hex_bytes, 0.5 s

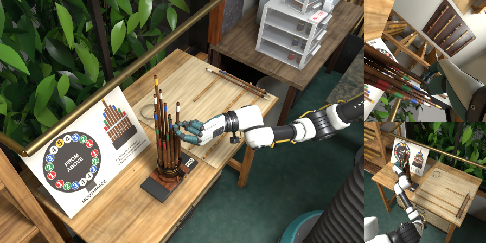R -12 808 668, -94 -3 35, -35 -3 -94, 3, tips 15 38 125, 24 56 125, 6 57 125, -10 43 56, -22 42 51. Base. Camera 1136, 0 76 65, 100 0 0

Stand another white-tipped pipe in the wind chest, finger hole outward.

85480380F80081B801FFF7EB74C83F81D867835806844822800800800800800800800800800
